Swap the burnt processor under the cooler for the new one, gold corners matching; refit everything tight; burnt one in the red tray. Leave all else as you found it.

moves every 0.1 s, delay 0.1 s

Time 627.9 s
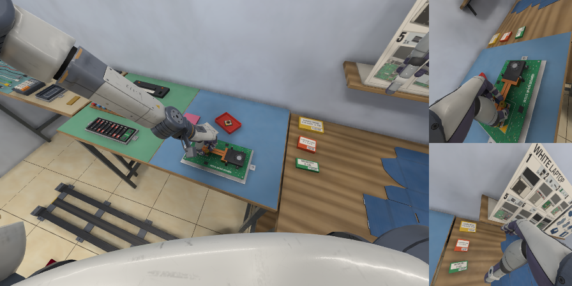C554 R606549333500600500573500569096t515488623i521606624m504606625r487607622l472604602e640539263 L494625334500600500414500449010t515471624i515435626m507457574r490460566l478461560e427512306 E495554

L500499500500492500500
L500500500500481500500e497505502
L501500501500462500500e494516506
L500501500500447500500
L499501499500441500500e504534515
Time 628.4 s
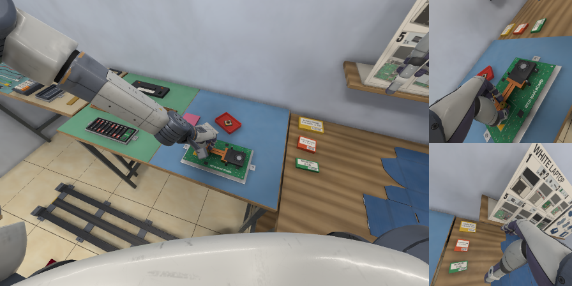C554 R606549333500600500572500569096t515488623i521606624m504606625r487607622l472604602e640539263 L495625335500600500434500425010t515471624i515435626m507457574r490460566l478461560e426514307 E495554

L500500500501440500500e504551519
L500501500500439501500e510557520
L499501500500438501500
L501501500500436500500e539532512
L502500500501435500500
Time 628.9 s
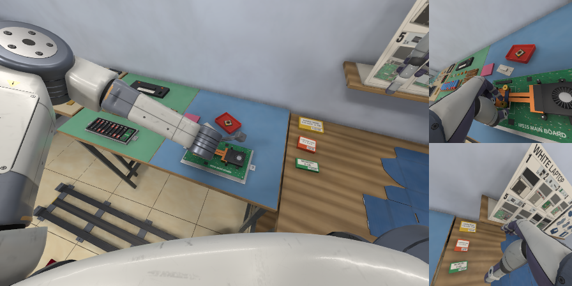C554 R606549333500600500573500569096t515488623i521606624m504606625r487607622l472604602e640539263 L494626334500600499530500405010t515471624i515435626m507457574r490460566l478461560e430535315 E495554

L502500501501434500500e534525505
Re500498499 L501500501500439501500t500496500i501506500
L500500501500459501500
L500500500t500496500i501507499
L500501499500497500500t500496500i500502499
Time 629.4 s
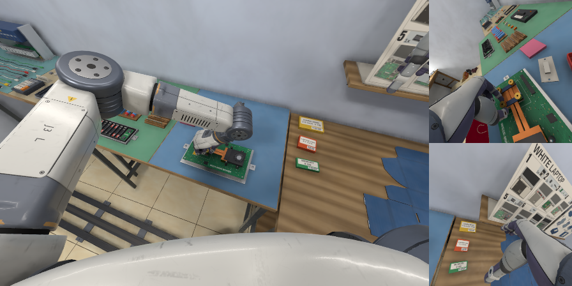C554 R605549333500600500572500569096t515488623i521606624m504606625r487607622l472604602e639538263 L494625334499600500596501473005t515468624i516439626m507457574r490460566l478461560e445546318 E495554

Lt500497499i500505498
Lt500494498i501509498m500500498r500500498l501500498
Lt500490496i502513496m500500497r500500497
Lt500490497m500500497r500500497l501500497
L500500500500504500500t500490497i502513496m500500497r500500497
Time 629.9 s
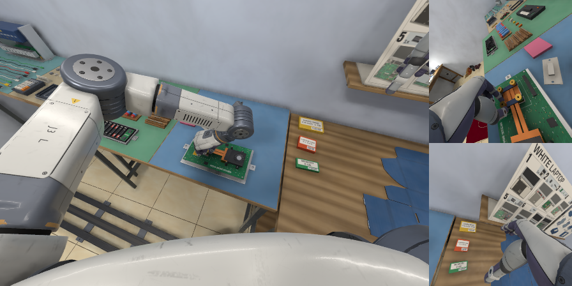C554 R606549333500600500573500569096t515488623i521606624m504606625r487607622l472604602e640538263 L494625334499600500597501476003t516467624i516441626m507456572r490460564l479461558e445546318 E495554

L501500500500525500500i502512496m500500497r500500497l501500497
L501500500500548499500m500500497r500500497
L501500500500563499500m500500497r500500497l500500498
L500500499500565500500m500500497r500499497l500500498e457488495
L500500500500565500500e455483491
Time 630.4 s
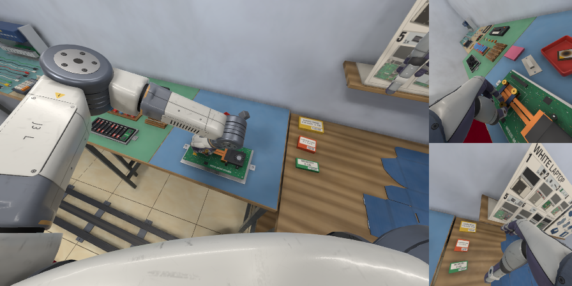C554 R606549333500600500572500569096t515488623i521606624m504606625r487607622l472604602e640538263 L494625334500600500572500430002t515467624i516441626m507456568r490460560l479461554e438541317 E495554

L500500500500565500500m500500497l500499498e453479487
L500500499500566500500m500500497r499499499e453476483
L500500499500566500500
L500500499499562499500m500499498r500499499l500499499e465478482
L500500499499558499500
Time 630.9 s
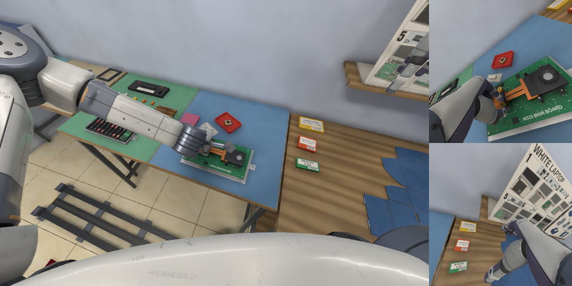C554 R606549333500600500572500569096t515488623i521606624m504606625r487607622l472604602e640538263 L494625334498600500469500405003t515467624i516441626m507456564r490459557l479460552e417532311 E495554

L499499499499544499500
L499499499500525499500r499499499l500499499
L499500500499511499500
L499500500499507500500
L500500500499506500500
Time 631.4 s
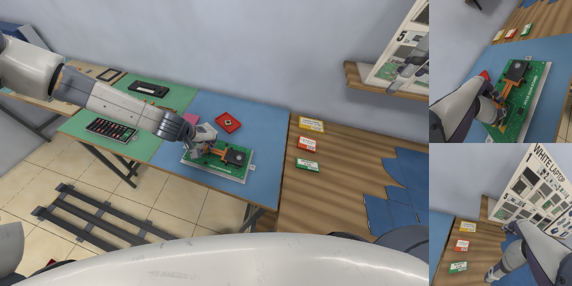C554 R605549333500600500572500569096t515488623i521606624m504606625r487607622l472604602e639538263 L494625334499600500418500443003t514466624i516441626m507455562r490458556l478458551e414522307 E495554

L500500500500506500500
L500500500500506500500
L499500500500506500500
L500500500499506500500
L500500500499506500500
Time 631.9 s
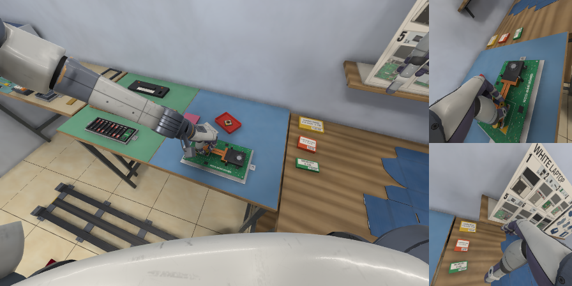C554 R606549333500600500572500569096t515488623i521606624m504606625r487607622l472604602e639538263 L494625334499600501412500453003t514466624i516441626m507455562r490458556l478458551e418518307 E495554

L500500500499506500500
L500500500500506500500t503491498r500499500
L500500500500506500500
L500499501500507500500
L501499501500507499500e505496500
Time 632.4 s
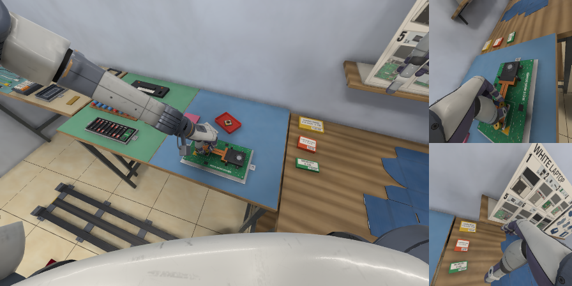C554 R606549333500600500572500569096t515488623i521606624m504606625r487607622l472604602e639538263 L494625334500600500407500463003t515466624i516441626m507455562r490457556l478458551e423514307 E495554

L500500500500506500500e500501501
L499500499499506500500
L499500499500507501500
L499500500500512501500e500503501
L501500499500532500500
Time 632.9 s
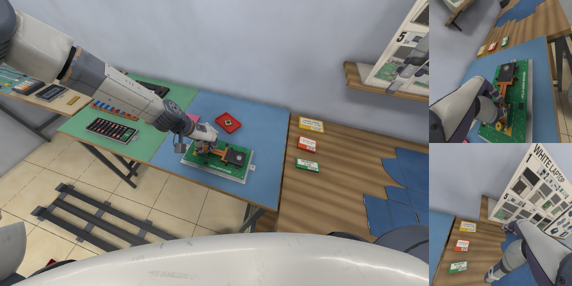C554 R606549333500600500573500569096t515488623i521606624m504606625r487607622l472604602e640538263 L495625334500600500403500474003t515466624i516441626m507455562r490457556l478458551e425514307 E495554

L501500499499552499500e491532511
L500500499499563499500e488550515
L498501501500565501500t501488496i501509497e495560517
L498501502501565501500t500487495e508560516
L499501502500566500500e527550515
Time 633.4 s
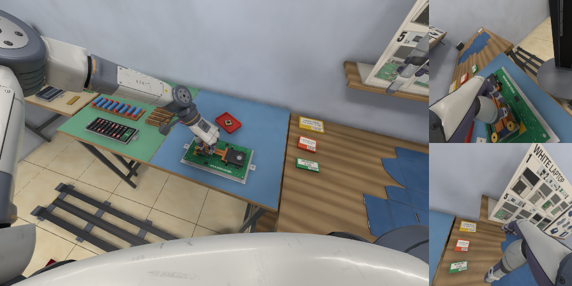C554 R606549333500600500572500569096t515488623i521606624m504606625r487607622l472604602e640538263 L495625333500600500415500553003t517467624i516443625m507455562r490457556l478458551e422530312 E495554

L500501502499565500500
L501500501499566500500t500491497i502511496
L502499501500566500500
L502500500500566500500e537514503
Re500498499 L502500499499566500500e523529501
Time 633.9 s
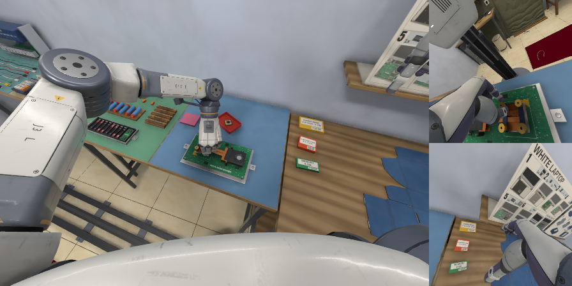C554 R606549333500600500572500569096t515488623i521606624m504606625r487607622l472604602e639538263 L494625334500600500510500600002t517466623i516442625m507455562r490457556l478458551e440544318 E495554

L502500499499560500500t499493499i501507498e510537500
L503500499499539500500t499497500i500502500
L503500499500516500500t500500499i500498500
Lt500502499i500496500
Lt499503499i500496499
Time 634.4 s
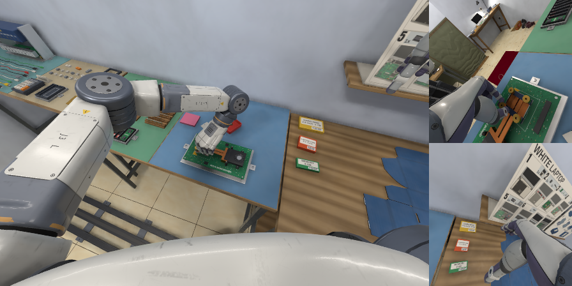C554 R606549333500600500572500569096t515488623i521606624m504606625r487607622l472604602e640538263 L494625334499600500577501564004t518468624i516442626m507455562r490457556l478458551e446555318 E495554

L501500499t499502500
Li499499500
Lt499500501i499497501m500501505r500502504l500502504
Lm500501504r500501504l500501503
Lt499500500m499501507r500502506l501502505
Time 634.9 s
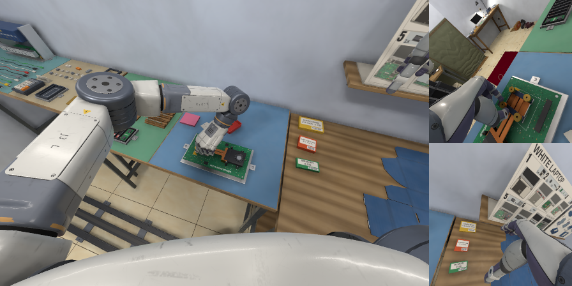C554 R606549333500600500572500569096t515488623i521606624m504606625r487607622l472604602e640538263 L494625334499600500577501564009t517470624i515437625m507456563r490458557l478459551e446555318 E495554

Lt499501500r500500504l501500503
Lt499501500m500500503r500499503l500500503
Lm500500502r500500502l500500502
Lm500500502r500500502
Lm500500502l501500501e501494500
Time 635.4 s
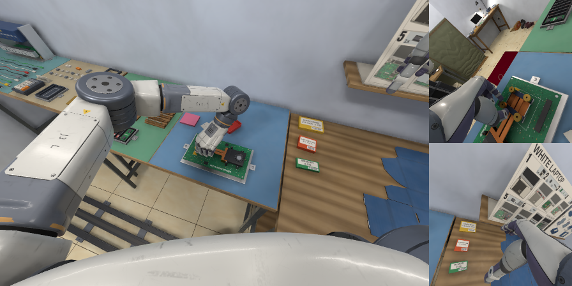C554 R606549333500600500572500569096t515488623i521606624m504606625r487607622l472604602e640538263 L494625334500600500577500564010t515471624i515435626m506457571r490459564l478460557e446554318 E495554

Lm500500502r500501501l501500501e507480501
Lm500500502r500501501e512467499
Lm500500502l500501501e518462498
Lr500500501e521464496
Lm500499501r500500501e521466494
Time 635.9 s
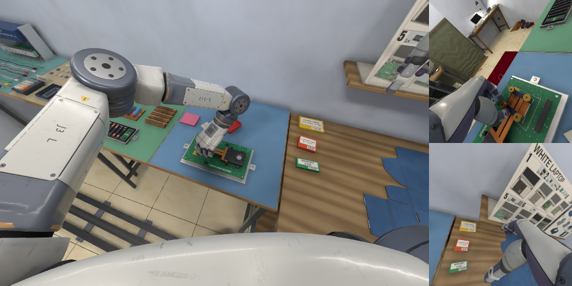C554 R606549333500600500572500569096t515488623i521606624m504606625r487607622l472604602e639538263 L494625334499600500577501564010t515471624i515435626m506457574r490459565l479461559e450544318 E495554

L500500500e524469492
Le526471490
Le528473488
L501500500500485500500e506493497
L501499500500461500500e470522510
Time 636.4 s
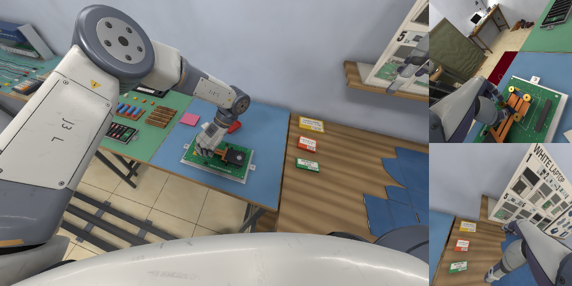C554 R606549333500600500572500569096t515488623i521606624m504606625r487607622l472604602e639538263 L494625334499600500577500564010t515471624i515435626m507456574r490460566l478461559e463529314 E495554

L499501500500442499500e439542516
L496502501500435500500e430545511
L496501501500434500500e435528503
L499499500500434500500e443505496
L501498499501435500500
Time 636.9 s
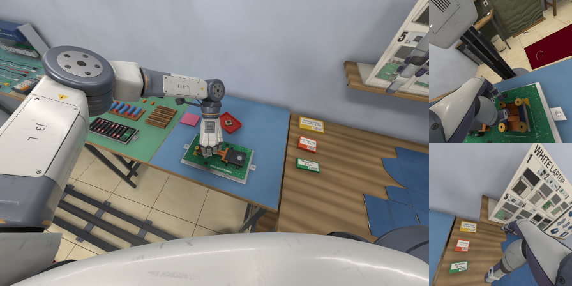C554 R606549333500600500572500569096t515488623i521606624m504606625r487607622l472604602e640538263 L494626334499600500488500599010t515471624i515435626m507456574r490460566l478461559e440543317 E495554

L501499499501435500500e449481487
L500500500501434499500
L499500500501434499500
L500499499501434499500
L502499499501435499500
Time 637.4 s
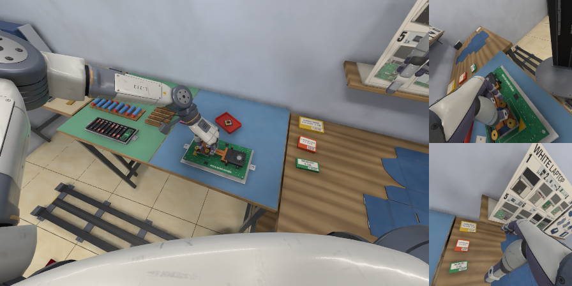C554 R606549333500600500572500569096t515488623i521606624m504606625r487607622l472604602e640538263 L495625334498600500406499534010t515471624i515435626m507456574r490460566l478461559e417534311 E495554

L501499499501448499500
L500499500501469499500
L499500500501485500500
L499500500500491500500
L500500500500492500500
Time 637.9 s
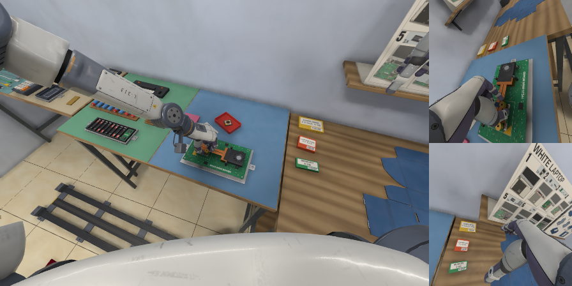C554 R606549333500600500572500569096t515488623i521606624m504606625r487607622l472604602e639538263 L494625334499600500404500471010t515471624i515435626m507456574r490460566l478461559e421516307 E495554

L502499500500493499500
L501500499500493500500e505494499
L499500500500492501500
L498501500500491501500e504498500
L500501500500492500500
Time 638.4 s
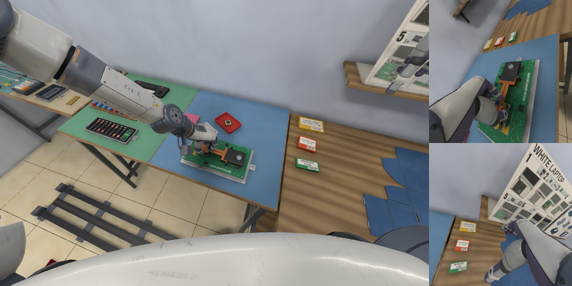C554 R606549333500600500572500569096t515488623i521606624m504606625r487607622l472604602e640538263 L494625334499600500409499458010t515471624i515435626m507456574r490460566l478461559e425512307 E495554

L500500500500492500500
L501500500500492500500
L500500500500492500500
L500500499500492500500
L500499500500492500500
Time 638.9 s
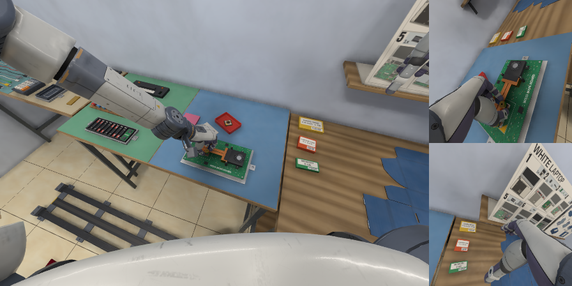C554 R606549333500600500572500569096t515488623i521606624m504606625r487607622l472604602e639538263 L494625334500600500416500446010t515471624i515435626m507456574r490460566l478461559e426512307 E495554

L500499500500492500500e500501500
L501500501501480500500e495507502
L501500501500461500500e495515506
L500501500500446500500e498526512
L500501499500441500500e504536516
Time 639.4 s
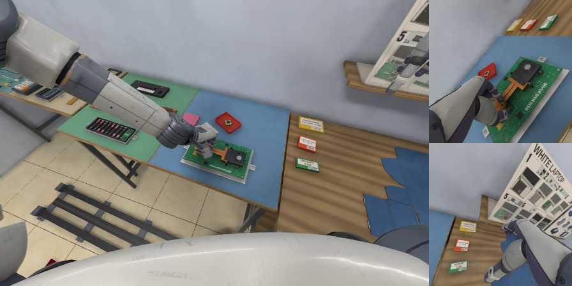C554 R606549333500600500572500569096t515488623i521606624m504606625r487607622l472604602e640538263 L495625335500600500443500418010t515471624i515435626m507456574r490460566l478461559e426514307 E495554

L500501499500440500500e507550519
L500500500500439500500e508565519
L499500501500437501500e518563517
L499501500500436501500
L501501501501435501500e542527508
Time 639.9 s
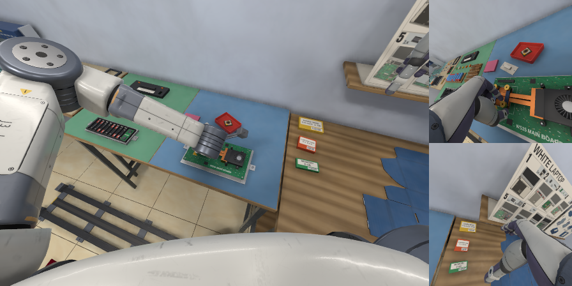C554 R606549333500600500573500569096t515488623i521606624m504606625r487607622l472604602e640538263 L494626334500600499542499409010t515471624i515435626m507456574r490460566l478461559e429539315 E495554

L502501501501435501500
L502500501501440501500t500496500i501506500e529520503
L501499501500460500500
Lt500496500i501507500
L499501500t500496500i500502499
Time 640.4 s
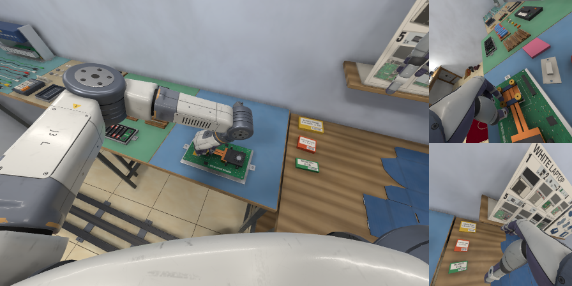C554 R605549333500600500572500569096t515488623i521606624m504606625r487607622l472604602e639538263 L494625334500600499597500476005t515468624i516439626m506456574r490460566l478461559e443550318 E495554

Lt500499500i500503499
Lt500495499i501507498m500500499r500500499
Lt500491497i501511497m500500497r500500497l501499498
Lt501489496i502513496
Lm500500497r500500497l501499497
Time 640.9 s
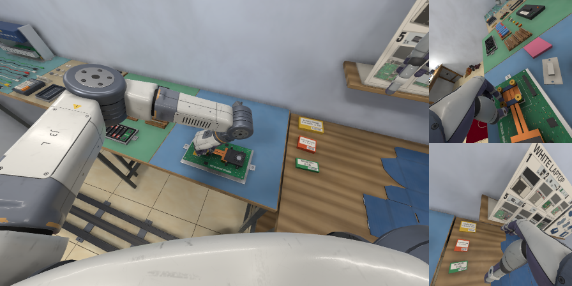C554 R606549333500600500572500569096t515488623i521606624m504606625r487607622l472604602e640538263 L494625334500600500597500476003t515467624i516442626m507456572r490459564l479461558e443551318 E495554

Re500500500 L501500500t501488497m500500497r500500497e505491500
Li502512496m500500497r500500497l500500498e509483500
Re500501501 L501500500500504500500m500500497r500500497l500500498e507480499
L500500500500525500500e494486499
L500500500500548500500m500500497r500499497l500499498
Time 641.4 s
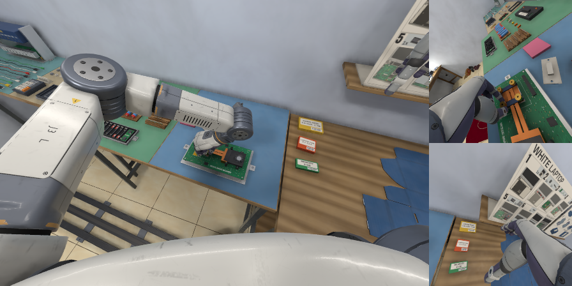C554 R606549333500600500573500569096t515488623i521606624m504606625r487607622l472604602e640538263 L494626334499600500596500472002t515466624i516441626m507456568r490460560l479460554e445546318 E495554

L500500500500562500500
L500500500500565500500m500500497r500499498l500499498e468472494
L500500500500565500500e461471491
L501500500500565500500m500499498r500499498l500499498e457474488
L501500500499566500500e452480484
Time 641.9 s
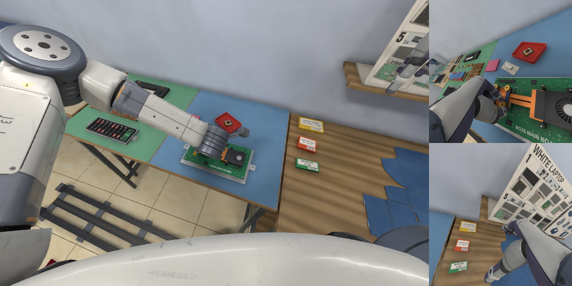C554 R606549333500600500573500569096t515488623i521606624m504606625r487607622l472604602e640538263 L494626335499600500524500403002t515466624i516442626m507456564r490458557l478459552e432535316 E495554

L500500499499565499500e455481482
L500500499499562499500
L500500499500559499500e485474486
L500500499500545499500
L500499499500527499500
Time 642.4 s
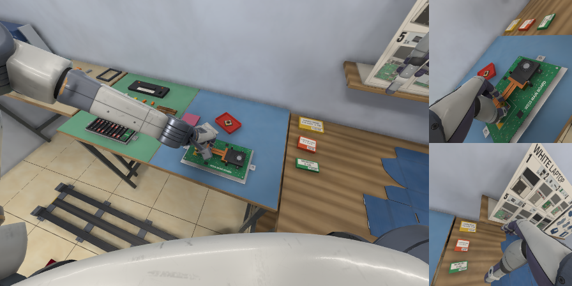C554 R606549333500600500573500569096t515488623i521606624m504606625r487607622l472604602e640538263 L495625334499600501428500431003t515466624i516441626m507455563r490458556l478458551e415524308 E495554

L500500500499513500500
L500500500499508500500
L500500500499508500500
L500500500499508500500
L500500500500509500500
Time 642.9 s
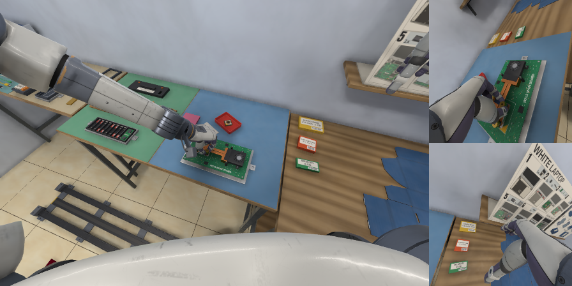C554 R606549333500600500572500569096t515488623i521606624m504606625r487607622l472604602e639538263 L494625334499600500413500450002t515465624i516441626m507455563r490458556l478458551e419517307 E495554

L500500500500508500500
L500500500500508500500
L500500500499508500500
L501500500500508500500
L501500500500508500500e505499501
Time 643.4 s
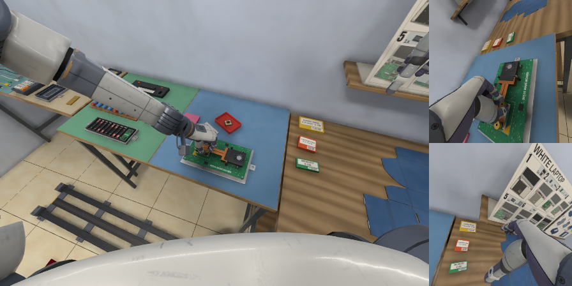C554 R606549333500600500572500569096t515488623i521606624m504606625r487607622l472604602e639538263 L494625334499600500406500465002t515465624i516441626m507455563r490458556l478458551e423514307 E495554

L500500500499509500500
L499500500499509500500
L500500500500519500500e499506503
L502500499500539500500e494520507
L501500499500556500500e489538512
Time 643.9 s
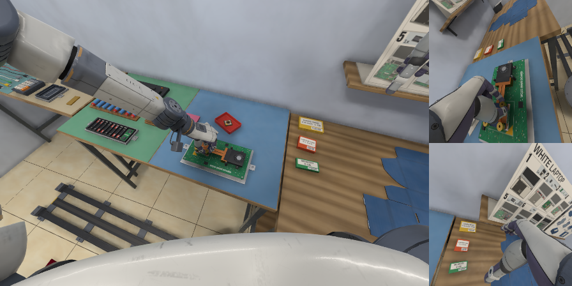C554 R606549333500600500573500569096t515488623i521606624m504606625r487607622l472604602e639538263 L494625334500600500401500487003t515466624i516441626m507455563r490458556l478458551e424514307 E495554

L499501500500564500500t503488496m500500499r499499500e492552516
L499501500500565500500e503555517
L499501500500566501500e514558516
L498500500500566501500e529547514
L498501500499565501500
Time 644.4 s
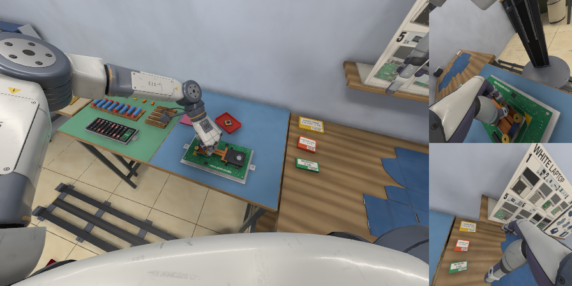C554 R606549333500600500573500569096t515488623i521606624m504606625r487607622l472604602e639538263 L495625334500600501442499582003t517467624i516442626m507455562r490457556l478458551e424537314 E495554

L499500500499565501500
L499500500499566502500e549508505
L499500500500566501500e533519503
Re500500500 L499500500499566501500e518531501
L499500500500554501500t500494498i501507498e506531499
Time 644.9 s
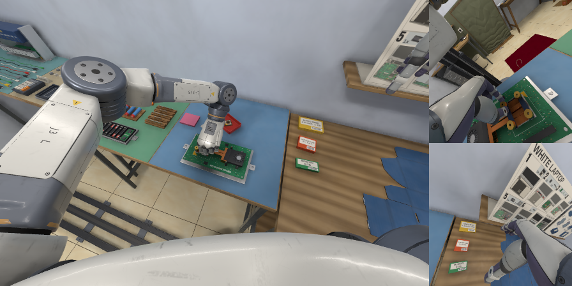C554 R605549333500600500573500569096t515488623i521606624m504606625r487607622l472604602e639538263 L494625334500600500549500587003t517466624i516442626m507455562r490457556l478458551e444547318 E495554

L500500500500530501500t500499500i500501500
Lt500501500i500498500
Lt500503500i500496500
Lt499505499i499493499m500500502r500501502l500501501
Lt499505500m500501505r500502504l500501503
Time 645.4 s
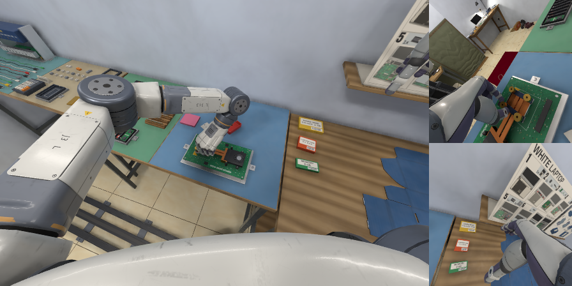C554 R606549333500600500573500569096t515488623i521606624m504606625r487607622l472604602e640538263 L494626334499600500577501563008t517470624i516439626m507455562r490457556l478458551e446556318 E495554

Lt499501500i499497500m500503506r500501503l501502506
Lm500500505r500501506l501501503
Li500501500m499499504l500500502
Lt499499500m499499504r500500503l500500502
Lm500500502r500500502
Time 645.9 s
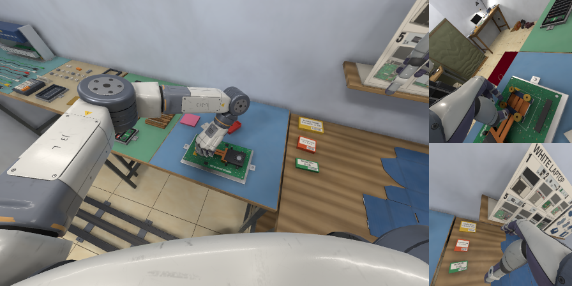C554 R606549333500600500573500569096t515488623i521606624m504606625r487607622l472604602e640538263 L494626334499600500577501564011t516472624i515434626m506456570r490459563l478460556e446556318 E495554

Li500501500m500500502r500500502
Lm500500502l501500502
Lr500500501
Lm500500502e502488500
Re500499499 Ll500501501e508474500
Le514463499
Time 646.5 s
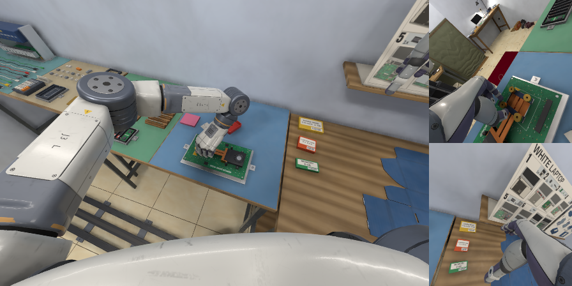C554 R606549333500600500572500569096t515488623i521606624m504606625r487607622l472604602e640538263 L494626334499600500577501564010t515471624i515435626m506456574r490459566l479460559e446555318 E495554

L500500500500501500500e518462497
L500499500e519464495
Le522466493
Le524470492
Le527472490
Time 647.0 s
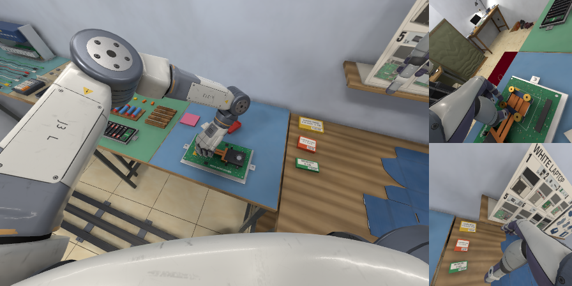C554 R606549333500600500572500569096t515488623i521606624m504606625r487607622l472604602e640538263 L494625334499600500578501563010t515471624i515435626m506456574r490459566l478461560e455537316 E495554

L501500500500497500500e524478490
L501500500500477500500e497502501
L500500500501454499500e461528513
L498501501500439499500e433545515
L496501502500435500500e431540508
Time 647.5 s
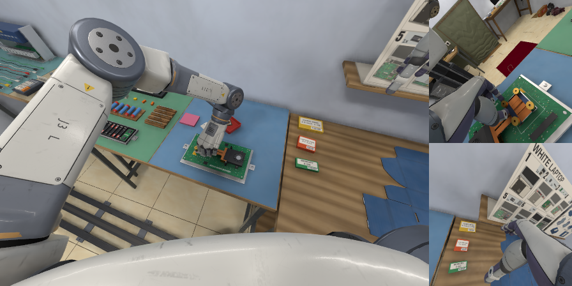C554 R605549333500600500572500569096t515488623i521606624m504606625r487607622l472604602e639538263 L495625334500600501547500588010t515471624i515435626m506456574r490459566l478461560e456533316 E495554

L497501501500434500500e437522500
L500499499500434500500
L501499499500434500500e447488490
L500499500500434499500
L499500500501434499500
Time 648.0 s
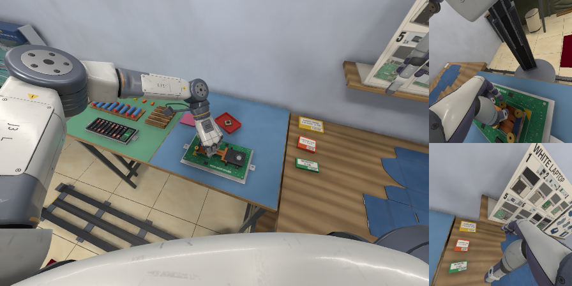C554 R606549333500600500572500569096t515488623i521606624m504606625r487607622l472604602e639538263 L494626334499600500441499581010t515471624i515435626m506456574r490459566l478461560e427542316 E495554

L500500499501435499500e465467482
L501499499501435500500
L502499499501437500500
L501499499501454499500
L499500500501475499500
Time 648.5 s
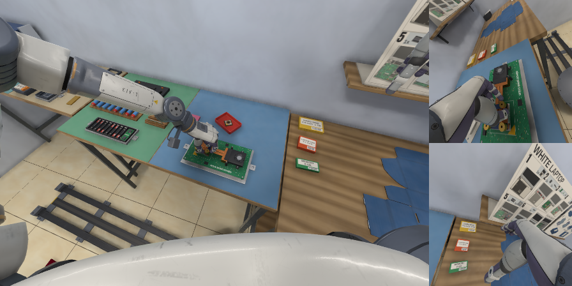C554 R606549333500600500572500569096t515488623i521606624m504606625r487607622l472604602e640538263 L495625334499600499401499486010t515471624i515435626m506456574r490459566l478461560e417523308 E495554

L499500501500488500500
L499500500500492500500
L500500500500493500500
L502499499500493500500
L501500500500493500500e506495499
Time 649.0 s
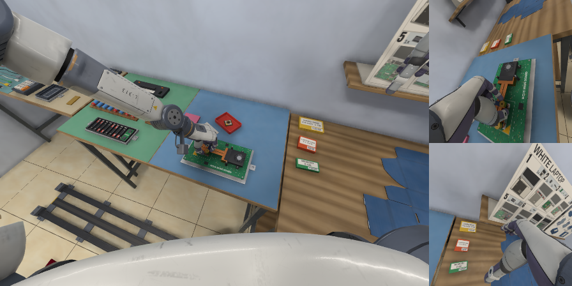C554 R606549333500600500573500569096t515488623i521606624m504606625r487607622l472604602e640538263 L495625334500600499406500465010t515471624i515435626m506456574r490459566l478461560e423514307 E495554

L499500500501492500500e503497499
L498501500501492501500
L499500500500492501500e502498500
L501500500500492500500
L501500500500492500500
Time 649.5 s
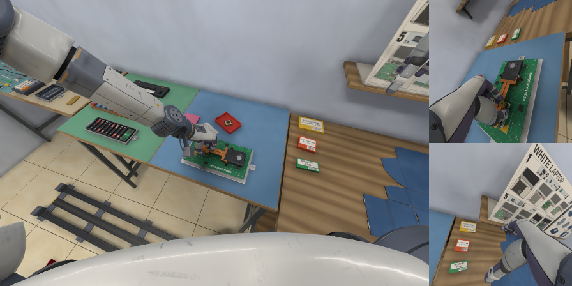C554 R606549333500600500572500569096t515488623i521606624m504606625r487607622l472604602e640538263 L494625334499600500411499454010t515471624i515435626m506456574r490459566l478461560e426512307 E495554

L500500500500492500500
L500500500500492500500
L500500500500492500500
L500500500500492500500
L501500500500484499500e500503501
